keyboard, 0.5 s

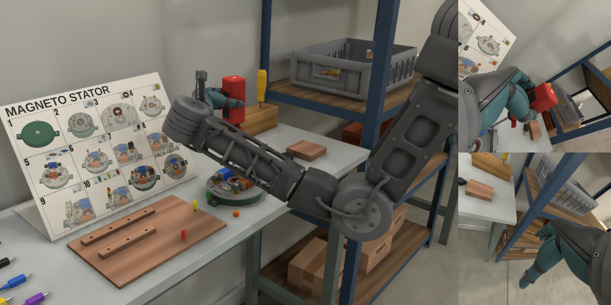R 542 420 1071, 0 100 0, -27 0 96, 96, tips 15 -12 123, 21 106 124, 4 106 125, -13 107 122. L 9 300 983, 79 10 61, 62 -10 -78, 34, tips 1 -22 122, 22 -71 126, 4 -73 126, -13 -75 123. Base. Camera 529, 0 41 91, 100 -1 0

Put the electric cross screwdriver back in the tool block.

L> f4 x15
